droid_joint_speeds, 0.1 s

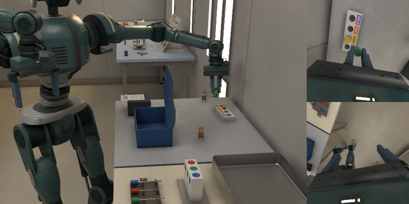R joints -17 121 30 117 -59 85 -141, 361 -317 1178, 0 0 -100, 0 -100 0, 110. L joints 65 78 -73 66 98 -75 -57, 440 585 964, 14 -14 -98, -68 -74 1, 21. Torso joints 470. Base. Camera 1187 -825 1521, -58 72 -37, 78 63 0

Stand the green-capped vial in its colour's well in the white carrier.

[0.00, -0.01, 0.00, 0.00, 0.00, 0.00, 0.00, 0.00, 0.02, -0.59, 0.00, -1.17, -0.15, -0.09, -0.59, 0.87, 0.000, 0.000, 0.000, 0.00]
